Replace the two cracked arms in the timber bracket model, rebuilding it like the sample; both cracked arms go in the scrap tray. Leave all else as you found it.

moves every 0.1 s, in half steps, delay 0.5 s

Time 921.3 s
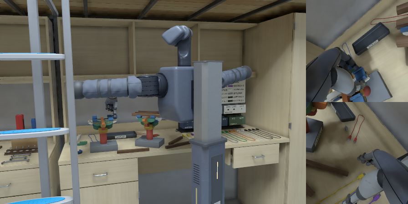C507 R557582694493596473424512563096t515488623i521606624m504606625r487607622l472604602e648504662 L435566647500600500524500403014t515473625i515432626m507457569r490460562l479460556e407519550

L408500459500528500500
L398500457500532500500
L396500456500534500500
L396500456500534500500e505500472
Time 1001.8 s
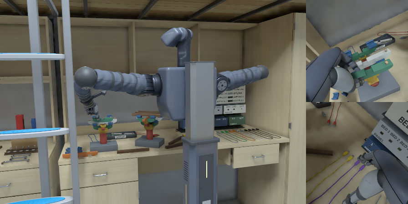C507 R586582695487596476442512581096t515488623i521606624m504606625r487607622l472604602e666504642 L413568627524593527523521405005t515467625i515439626m507455563r490457556l478458551e425505517

L502504499499500498500
L501502502485500497500
L499504508474502495500
L497506512472500494500
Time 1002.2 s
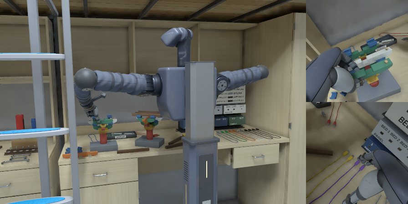C507 R586582695487596476442512581096t515488623i521606624m504606625r487607622l472604602e666504642 L413571627524592530526524407005t516467624i515439626m507455563r490457556l478458551e425507517

L496506511475498494500
L498504504
hold
L500500500500500500500
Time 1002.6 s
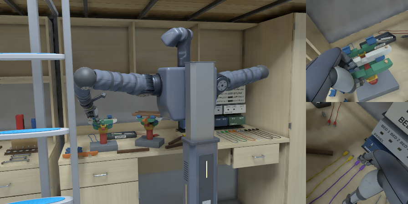C507 R586582695487596476442512581096t515488623i521606624m504606625r487607622l472604602e666504642 L413572627527594521526514405005t516467624i515439626m507455563r490457556l478458551e422504521

hold
hold
hold
L499500498t501494499i501507498
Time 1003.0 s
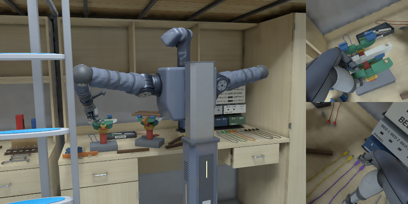C507 R586582695487596476442512580096t515488623i521606624m504606625r487607622l472604602e666504642 L412574628529595511527503404005t516467624i515439626m507455563r490457556l478458551e419503526

Lt500498499i500502499
Lt500501500i500499500
Lt500502500i500498500
Lt500503500i500497500
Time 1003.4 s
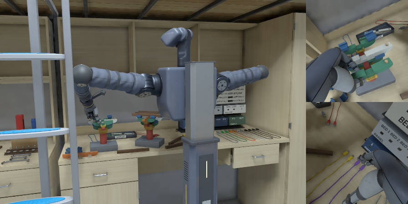C507 R586582695487596476442512581096t515488623i521606624m504606625r487607622l472604602e666504642 L412574628529595511527503404005t516467624i515439626m507455563r490457556l478458551e419503526

Lt500503500i499496500
hold
Li500498500m500500502r500500503l500500503
L500498500t500503500i500497500m500503505r500502506l501502505
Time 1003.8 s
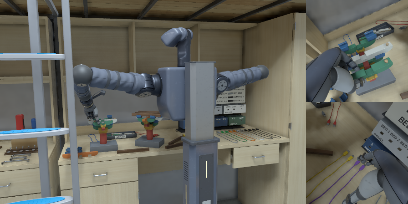C507 R586582695487596476442512581096t515488623i521606624m504606625r487607622l472604602e666504642 L412574628529595511527503404007t515469624i515438626m507455564r490457556l478458551e419503526

L500490500t500503500m500501504r500501504l501503504
L500482500t500503500m499501507r500502506l501502504
L502472499r500502504l500500503
L503462500m499500505
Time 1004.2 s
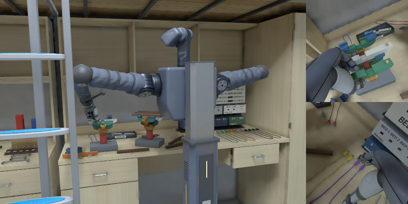C507 R586582695487596476442512581096t515488623i521606624m504606625r487607622l472604602e666504642 L412574628529595511527503404012t515472624i515434626m507455564r490457557l478458552e419503526

L501448502m500500502r500500502l500500502
L500442500i500503499m500500502
L495454497498502501500t500495499i501507498m500500501r500499500
L487474490498502504500t500498500i500503500r500500501
